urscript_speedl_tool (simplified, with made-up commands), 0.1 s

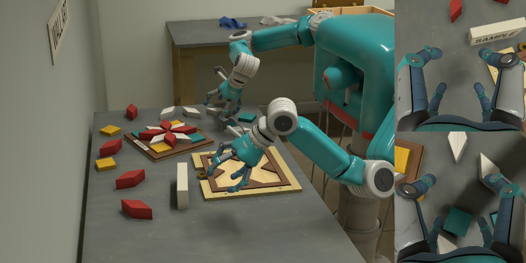R 70 690 1705, -39 85 35, 92 38 11, 95, tips 0 -55 123, 54 0 124, 0 54 124, -54 0 124. L 52 623 1103, -63 77 12, -40 -46 80, 75, tips 0 45 123, 44 0 123, 0 -44 123, -44 0 123. Base. Camera 759, -1 42 91, 100 2 0

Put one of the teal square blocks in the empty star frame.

right: speedl(in_tool([-0.003, 0.038, 0.012, -0.27, 0.22, 0.57]), a=5)
right: rq_move(61)
right: set_thumb([0.000, 0.000, 0.000])
right: set_index([0.000, 0.000, 0.000])
right: set_middle([0.000, 0.000, 0.000])
right: set_ring([0.000, 0.000, 0.000])
left: speedl(in_tool([0.000, 0.000, 0.000, 0.00, 0.00, 0.00]), a=5)
left: rq_move(101)
left: set_thumb([0.000, 0.000, 0.000])
left: set_index([0.000, 0.000, 0.000])
left: set_middle([0.000, 0.000, 0.000])
left: set_ring([0.000, 0.000, 0.000])
set_base([0.000, 0.000, 0.00])
